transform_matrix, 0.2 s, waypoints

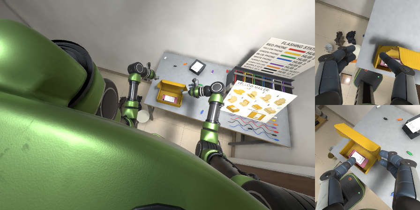R 546 53 1085, 37 55 -75, 83 -56 -1, 54, tips 0 -36 145, 12 35 146, -12 35 146. L 505 337 1056, 34 16 -93, 42 -91 0, 55, tips 0 37 145, 12 -36 147, -12 -35 146. Base. Head 30 69. Camera 82 29 1815, 31 18 -93, 50 -86 0
right matrix: 0.425 0.828 0.366 0.546 0.617 -0.561 0.552 0.053 0.662 -0.009 -0.749 1.085; gripper: 0.054; thumb: 0.000 -0.036 0.145; index: 0.012 0.035 0.146; middle: -0.012 0.035 0.146
left matrix: 0.840 0.423 0.339 0.505 0.391 -0.906 0.162 0.337 0.376 -0.003 -0.927 1.056; gripper: 0.055; thumb: 0.000 0.037 0.145; index: 0.012 -0.036 0.147; middle: -0.012 -0.035 0.146
base: 0.000 0.000 0.000
head: 0.527 1.199

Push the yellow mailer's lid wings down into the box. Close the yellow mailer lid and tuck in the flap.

right matrix: 0.569 0.740 0.359 0.556 0.529 -0.663 0.529 0.050 0.630 -0.111 -0.769 1.085; gripper: 0.055
head: 0.525 1.198
